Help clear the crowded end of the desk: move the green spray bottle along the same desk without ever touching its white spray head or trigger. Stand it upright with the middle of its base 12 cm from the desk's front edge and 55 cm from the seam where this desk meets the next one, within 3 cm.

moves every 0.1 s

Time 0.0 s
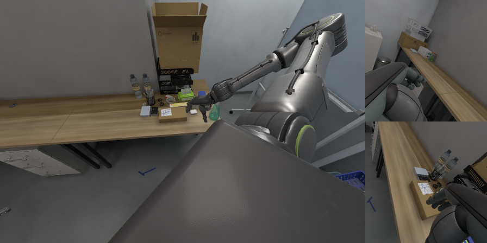C550 R522639383500600500423500564114t518487647i525624648m505625649r485625645l467623622e609532363 L326631261503545589599513490114t518513647i525376648m505376649r485375645l467377622e401639147

R501498499 L500499499
R503500498500502501500
R505502498500505501500
R509505497501509503500
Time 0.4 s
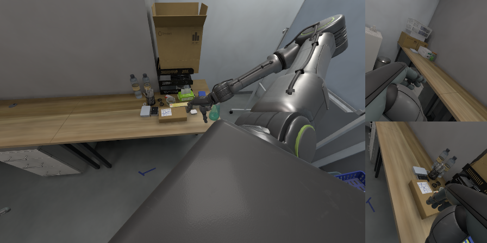C550 R522640382499600500426500567114t518487647i525624648m505625649r485625645l467623622e610533362 L326632261503545589599513490114t518513647i525376648m505376649r485375645l467377622e401639147

R512508497501513504500
R515511496501517506500
R516512496501520507500
R516512496501521507500
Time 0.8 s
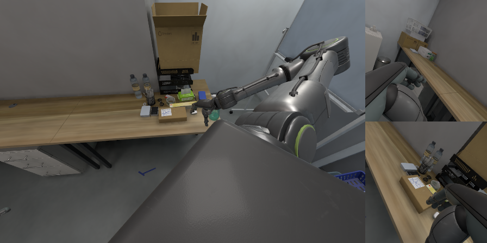C550 R527644382492600502441494581114t518487647i525624648m505625649r485625645l467623622e618544356 L326631261503545589599513490114t518513647i525376648m505376649r485375645l467377622e401639147

R516511496501521507500
R515511496501521507500
R515510496502521507500
R514510496502521507500
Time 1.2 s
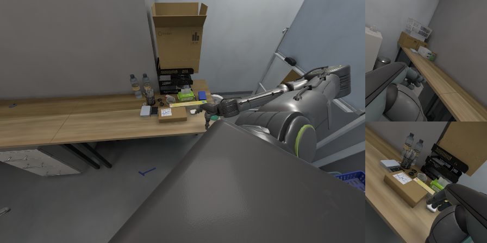C550 R531648381484599506464488593114t518487647i525624648m505625649r485625645l467623622e627560346 L326631262503545589599513490114t518513647i525376648m505376649r485375645l467377622e401639147

R514510496501521507500
R514510496501521507500
R514509496501521507500
R514509496501521507500
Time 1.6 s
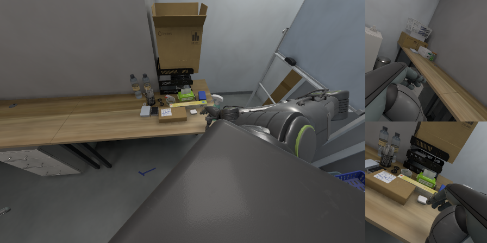C550 R536652380478597512490485598114t518487647i525624648m505625649r485625645l467623622e631576335 L326631262503545589599513490114t518513647i525376648m505376649r485375645l467377622e401639147

R514508495501521508500
R514509496501521508500
R515508496501521507500
R515508497501521507500
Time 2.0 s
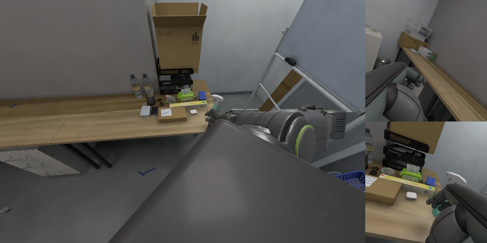C549 R540653379473594519517485597114t518487647i525624648m505625649r485625645l467623622e632588323 L325630262504545589599513489114t518513647i525376648m505376649r485375645l467377622e399638147

R515508497501521507500
R514509497501521507500
R514509498501521507500
R515508498502521507500
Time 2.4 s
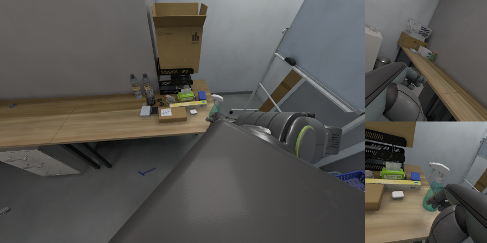C549 R545656379471592528543487589114t518487647i525624648m505625649r485625645l467623622e630599314 L325630262504545589599513489114t518513647i525376648m505376649r485375645l467377622e400638148

R516508500502521508500
R516508501502521508500
R516508503503521507500
R516508504503521507500
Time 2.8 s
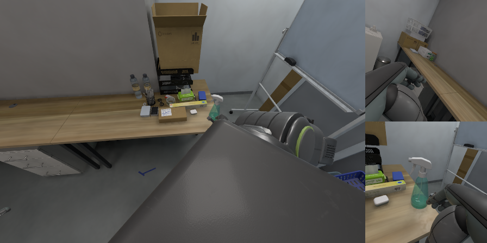C549 R550659380471588538565489575114t518487647i525624648m505625649r485625645l467623622e628607307 L325630262504545589599513489114t518513647i525376648m505376649r485375645l467377622e399638148

R516508506504521507500
R517509509504521507500
R517509511505521507500
R518508514506520507500
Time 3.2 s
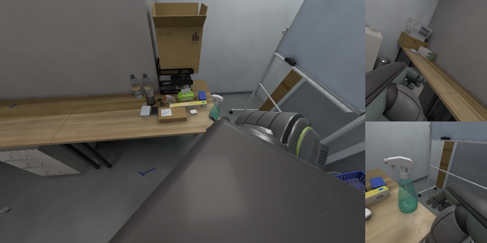C549 R556662384474583549583493556114t518487647i525624648m505625649r485625645l467623622e624613305 L325630262504545589599513490114t518513647i525376648m505376649r485375645l467377622e400638148

R518508517506520507500
R519508521507520506500
R520509524507521506500
R519509524507520506500
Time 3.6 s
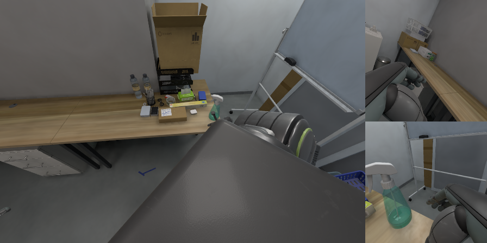C549 R563665392481577561594496533114t518487647i525624648m505625649r485625645l467623622e621616308 L325630262504545589599513490114t518513647i525376648m505376649r485375645l467377622e400638148

R518509523506518505500
R515507519505515504500
R511505514503511503500
R507503508502507502500
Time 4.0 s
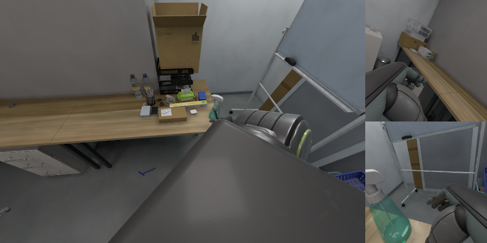C550 R569669399488572568599500517114t518487647i525624648m505625649r485625645l467623622e618620313 L326631262503545589599513490114t518513647i525376648m505376649r485375645l467377622e401639148

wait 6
R501499499
hold
hold
hold
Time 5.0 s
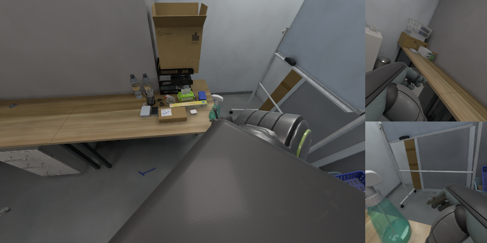C550 R569670400489572569599500515114t518487647i525624648m505625649r485625645l467623622e618620314 L326631262503545589599513490114t518513647i525376648m505376649r485375645l467377622e401639148

R499503507t500502501i500498501m500498500r500498500l500499501
R498507516i500497501m500499500r500495500l500497502
R496512527t500507502i500497501m500498500
R495515534t500503501r500499500l500501500
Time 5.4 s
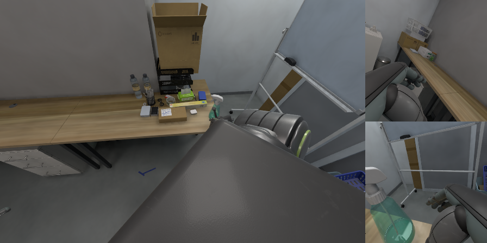C549 R568670404489572569599500515114t518490648i525622649m505623649r485621645l467620624e615619316 L325630262504545589599513490114t518513647i525376648m505376649r485375645l467377622e400638148

R494516539t500503501r500499500l500499500
R494515541t500508502i500497501m500498501
R495512539t500516503i500493502m500496501r500499500
R496508534t500496499i500501500m500499500r500499500l500503499
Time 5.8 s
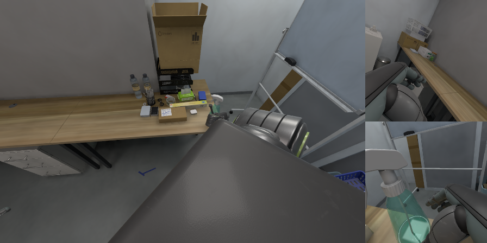C550 R566678419489572569599500516102t518499650i525618650m505621650r485620645l467619624e608624325 L326631262503545589599513490114t518513647i525376648m505376649r485375645l467377622e401639148

R497505526t500494498i500500499m500497499r500496500l500501500
R497503518t500495497i500498498m500494499r500492500l500497502
R498501510t500505499i500493499m500491500r500490500l501493504
Rt500509499m500489500r500489500l501491504
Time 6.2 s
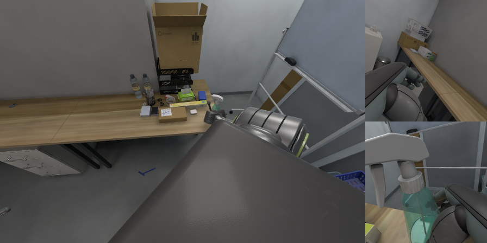C550 R565680427489572568599500516098t518497648i525613650m505615649r485613645l467618625e604625329 L326631261503545589599513490114t518513647i525376648m505376649r485375645l467377622e401639147

Rt500510500i500495499m500489500r500489500l501491504
Rt500504500m500495500r500495500l500499501
Rt500505500i500496500m500495500r500495500l500499500
Rt500504500i500495500m500495500r500495500l500497501
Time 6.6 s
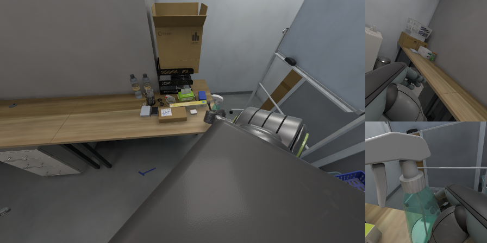C550 R565680427489572569599500515083t518505648i525607649m505605649r485603645l468611628e604625330 L326631261503545589599513490114t518513647i525376648m505376649r485375645l467377622e401639147

Ri500495500l500494502
Rt500499500i500496500m500501500r500495500l499495501
Ri500495500m500501500r500499500l499497500
Ri500495500l499500499
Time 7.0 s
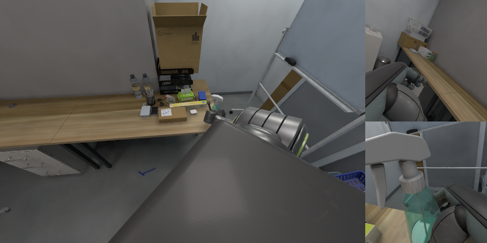C550 R565680427489572569599500515079t518506648i525602649m505605649r485599645l468600632e604625329 L326631261503545589599513490114t518513647i525376648m505376649r485375645l467377622e401639147

Ri500495500r500501500l499503498
Ri500495500l499504498
Rt500506500i500498500m500499500r500499500l499502498
Rt500517500i500493500m500496500r500498500l499501498
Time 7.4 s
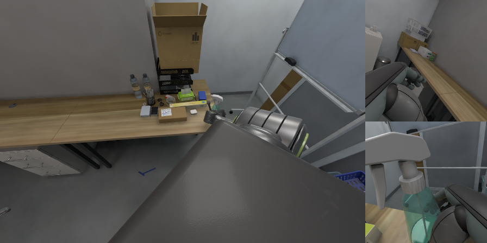C550 R565680427489572569599500515078t518506648i525598649m505605649r485600645l468599632e604625329 L326631261503545589599513490114t518513647i525376648m505376649r485375645l467377622e401639147

Rt501527498i500488499m500493499r500497500
Rt501528498i500486499m500493499r500496500
Rt501528497i500484498m500491499l500499500
Rt501528497i499483498m500490499l500498500
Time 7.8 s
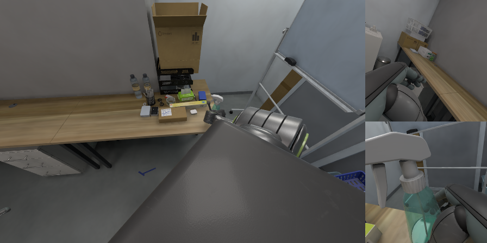C550 R565680427489572569599500515073t519509648i525598649m505604649r485599645l467599630e604625329 L326631261503545589599513490114t518513647i525376648m505376649r485375645l467377622e401639147

hold
Rm500491499r500496500
hold
R501498499
R501493499
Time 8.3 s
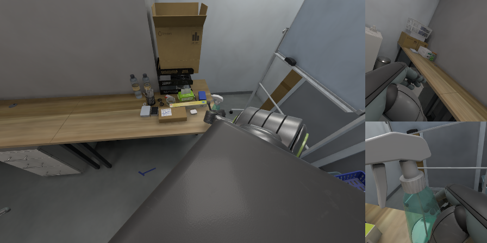C550 R565680427489572569599500516073t519509648i525597649m505603649r485599645l467597630e604625329 L326631261503545589599513490114t518513647i525376648m505376649r485375645l467377622e401639147

R500487499
R499478499
R498471498
R496463498500500499500
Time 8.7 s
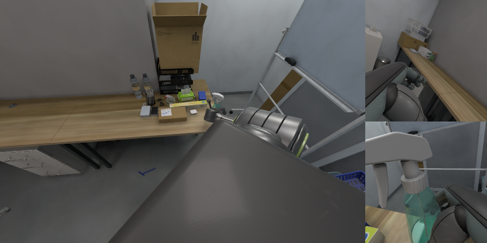C550 R565674427489572569599500515073t519509648i525597649m504603649r485599645l467597630e607621332 L326631261503545589599513490114t518513647i525376648m505376649r485375645l467377622e401639147

R493459498
R491463498
R491471498
R494482498
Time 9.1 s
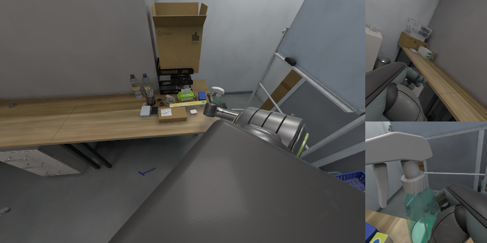C550 R562662426490572569599499515073t519509648i525597649m504603649r485599645l467597630e609614337 L326631261503545589599513490114t518513647i525376648m505376649r485375645l467377622e401639147

hold
Rt499528497r501496499
hold
hold
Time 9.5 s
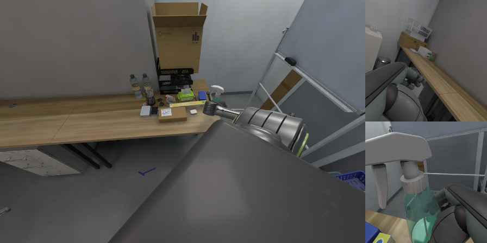C550 R562660426490572569599499515073t518509648i525597649m504603649r485599645l467597630e609613338 L326631261503545589599513490114t518513647i525376648m505376649r485375645l467377622e401639147

R492497498
R483497497500498500500
R469496496500496500500
R460496494500495500500
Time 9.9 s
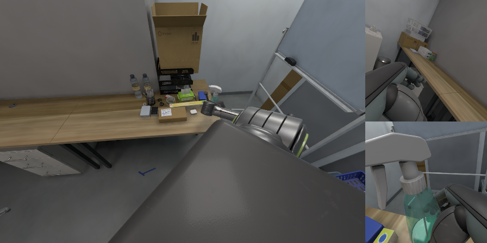C550 R558659426489572568599499517073t517509648i525597649m505603649r485599644l467597630e606617338 L326631261503545589599513490114t518513647i525376648m505376649r485375645l467377622e401639147

R449495493501493501500
R441496492501492501500
R437496491501490500500t502528497i500484498
R436497491500489500500
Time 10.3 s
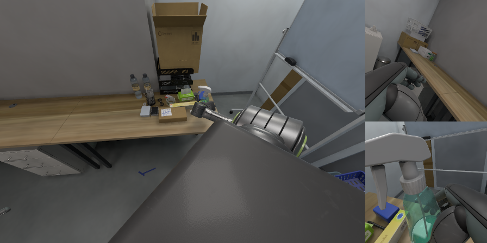C550 R537658424482572567596500526073t517509648i525597649m505603649r485599644l467597630e592630337 L326631261503545589599513490114t518513647i525376648m505376649r485375645l467377622e401639147

R436497491500489500500
R436498492500488501500
R436498492501488501500
R437499492501487501500
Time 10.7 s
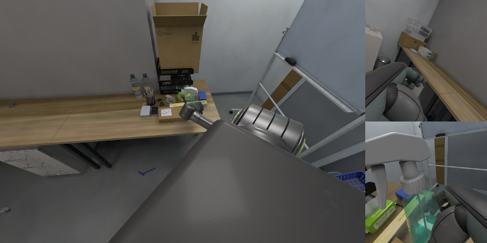C550 R514658421473572564592500539073t518509648i525597649m505603649r485599644l467597630e574642333 L326631261503545589599513490114t518513647i525376648m505376649r485375645l467377622e401639147

R436499492501487501500
R437499492500487501500 L501499499
R437499492500486500500
R437499492500486500500
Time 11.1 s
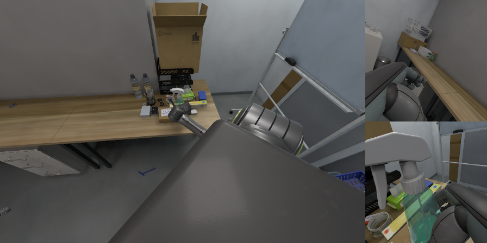C550 R491658418463572559585500553073t518509648i525597649m505603649r485599644l467597630e556649328 L326632261503545589599513490114t518513647i525376648m505376649r485375645l467377622e401639147

R436499492500486501500
R436499492500486501500
R437500492500487501500
R437500492500487501500
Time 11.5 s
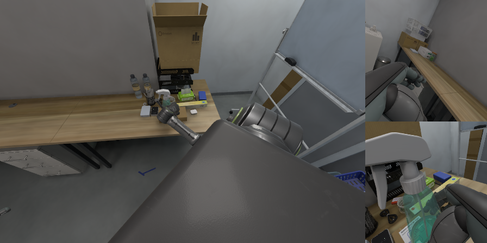C550 R468658415454572552575500567073t518509648i525597649m505603649r485599644l467597630e539652325 L327632261503545589599513490114t518513647i525376648m505376649r485375645l467377622e402639147

R437500492500487501500
R437499493500487501500
R437499493500487500500
R437499493500488500500
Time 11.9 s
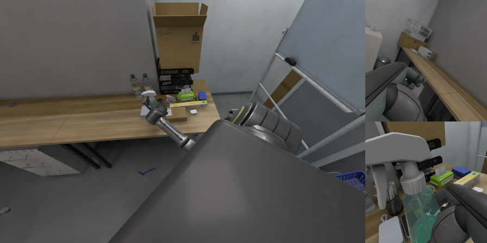C550 R445659413446572544563500577073t518509648i525597649m505603649r485599644l467597630e523652322 L327632261503545589599513490114t518513647i525376648m505376649r485375645l467377622e402639147

R437499493500489501500
R437499493500489501500
R437501493500490501500
R437504493500491501500
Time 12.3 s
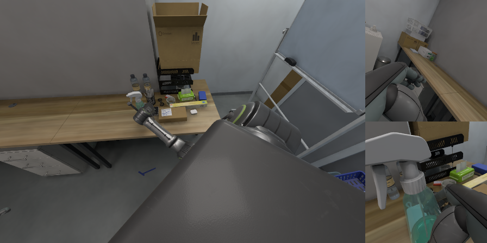C550 R425659410442572537554500584073t518509648i525597649m505603649r485599644l467597630e508649321 L327632261503545589599512490114t518513647i525376648m505376649r485375645l467377622e402639147

R439511493500493501500
R442518493500494501500
R452528494
R463535495
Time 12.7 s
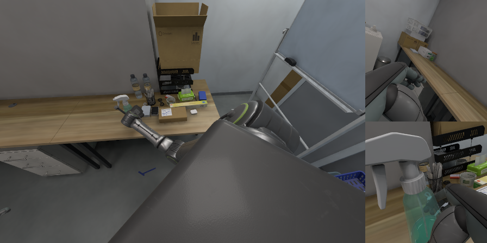C550 R401665407438572532546500589073t518509648i525597649m505603649r485599644l467597630e494644321 L327632261503545589599512490114t518513647i525376648m505376649r485375645l467377622e402639147

R478537497
R489532498
R498524500
R501517500
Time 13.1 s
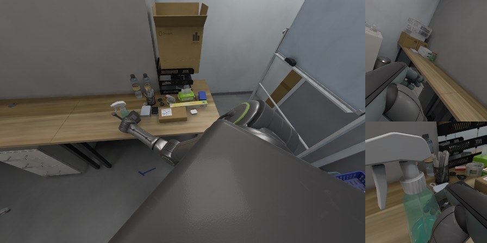C550 R395677406438572532545500589073t518509648i525597649m505603649r485599644l467597630e490642320 L327632261503545589599512490114t518513647i525376648m505376649r485375645l467377622e402639147

R502509500
hold
R502500500
hold
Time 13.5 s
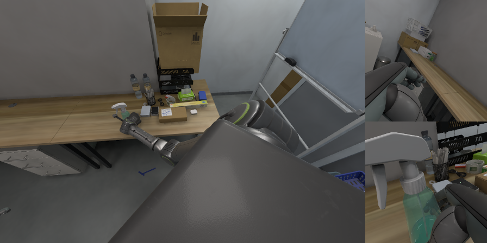C550 R395679406438571532545500589073t518509648i525597649m505603649r485599644l467597630e489642320 L327632261503545589599512490114t518513647i525376648m505376649r485375645l467377622e402639147

hold
hold
hold
R503499501
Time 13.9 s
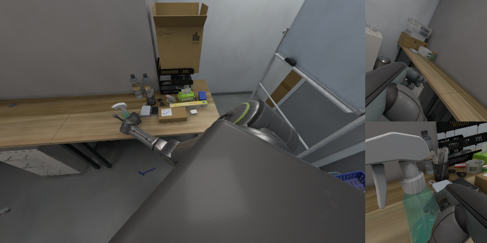C550 R395680407438571532546500589073t518509648i525597649m505603649r485599644l467597630e489642320 L327632261503545589599512490114t518513647i525376648m505376649r485375645l467377622e402639147

hold
hold
hold
hold
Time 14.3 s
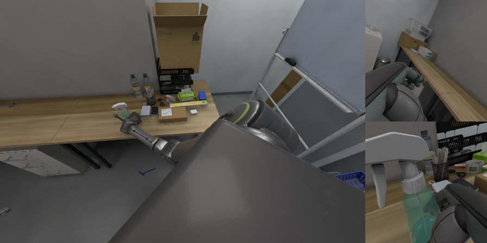C550 R395680407438572532546500589073t519509648i525597649m505603649r485599644l467597630e490642320 L327632261503545589599512490114t518513647i525376648m505376649r485375645l467377622e402639147

R502498500t500515499i499492499m500496499r500498500
Rt499500500i500499500m500499500r500500501
Rt500499500i500501500m500501500r500501500l500501500
R502498500
